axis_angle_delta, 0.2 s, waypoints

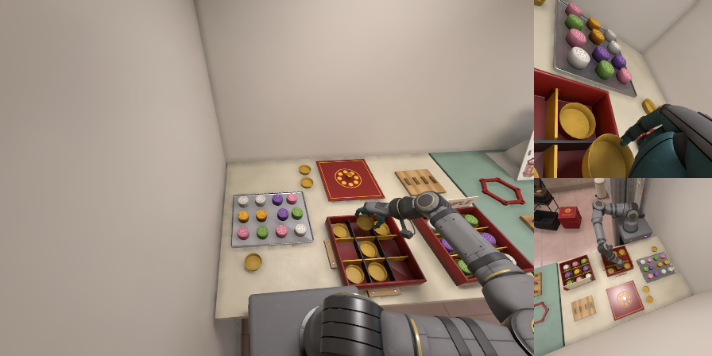R 384 -224 80, 3 3 -100, 72 69 4, 35, tips 12 6 105, 13 70 106, 5 37 56. Base. Head -5 48. Camera 18 151 732, 67 -5 -74, -8 -100 0

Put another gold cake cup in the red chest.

position: -0.2 -0.3 -0.2; rotation: 0.03 0.50 0.87 0.4; gripper: 2.0; thumb: 0.1 0.6 0.0; index: 0.0 -0.6 0.0; middle: 0.0 0.0 0.1
base: 0.0 0.0 0.0
head: -0.1 0.0
